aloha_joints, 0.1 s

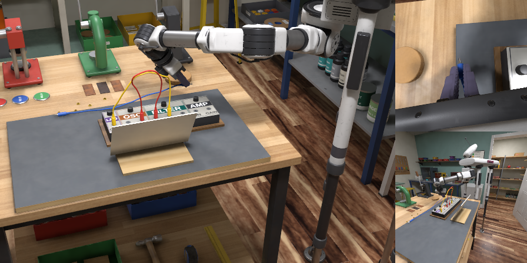R joints -72 108 103 91 41 95 119, 643 162 75, -39 -42 -82, -74 67 1, 10. Torso joints 643. Base. Camera 131 1635 909, 25 -80 -55, -95 -31 2
[-1.255, 1.879, 1.794, 1.593, 0.722, 1.654, 2.069, 0.09, 0.643, 0.000, 0.000, 0.000]

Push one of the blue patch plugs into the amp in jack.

[-1.387, 1.934, 1.672, 1.758, 0.825, 1.512, 1.819, 0.00, 0.643, 0.000, 0.000, 0.000]
